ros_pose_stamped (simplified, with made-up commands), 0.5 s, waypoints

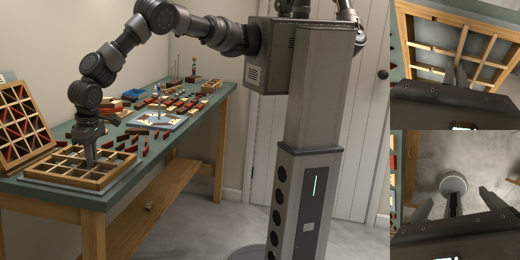R 369 -123 302, 0 0 -100, 0 -100 0, 110. L -136 784 37, 7 -6 -100, -81 58 -9, 7. Base. Camera -1284 879 505, 89 -33 -30, -33 -94 5
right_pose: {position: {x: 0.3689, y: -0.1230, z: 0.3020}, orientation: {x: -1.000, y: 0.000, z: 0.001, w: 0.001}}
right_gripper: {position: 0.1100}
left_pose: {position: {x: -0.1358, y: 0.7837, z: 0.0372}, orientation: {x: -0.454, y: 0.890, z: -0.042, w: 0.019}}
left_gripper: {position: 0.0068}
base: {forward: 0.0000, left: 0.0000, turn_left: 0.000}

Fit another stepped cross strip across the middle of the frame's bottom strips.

right_pose: {position: {x: 0.3674, y: -0.1202, z: 0.3027}, orientation: {x: -1.000, y: 0.000, z: 0.000, w: 0.000}}
left_pose: {position: {x: -0.1336, y: 0.7826, z: 0.0248}, orientation: {x: -0.454, y: 0.891, z: -0.014, w: 0.004}}
left_gripper: {position: 0.0000}
base: {forward: -0.0005, left: 0.0000, turn_left: 0.000}
